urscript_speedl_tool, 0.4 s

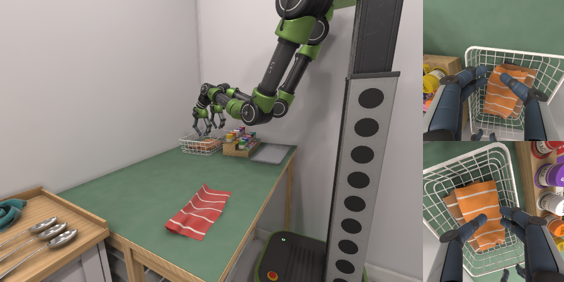R 35 221 1260, 8 100 -4, 76 -9 -64, 21, tips 0 -20 146, 12 19 147, -12 19 146. L -57 227 1087, 7 100 -3, -89 7 45, 21, tips 0 20 145, 12 -19 146, -12 -19 147. Base. Camera 1127, -1 25 97, 100 4 0

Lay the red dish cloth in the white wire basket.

speedl(in_tool([-0.038, 0.006, -0.039, 0.08, -0.01, 0.00]), a=5) # right
rq_move(211) # right
set_thumb([0.000, 0.000, 0.000]) # right
set_index([0.000, 0.000, 0.000]) # right
set_middle([0.000, 0.000, 0.000]) # right
speedl(in_tool([0.053, 0.003, -0.032, -0.04, -0.02, -0.05]), a=5) # left
rq_move(211) # left
set_thumb([0.000, 0.000, 0.000]) # left
set_index([0.000, 0.000, 0.000]) # left
set_middle([0.000, 0.000, 0.000]) # left
set_base([0.000, 0.000, 0.000])
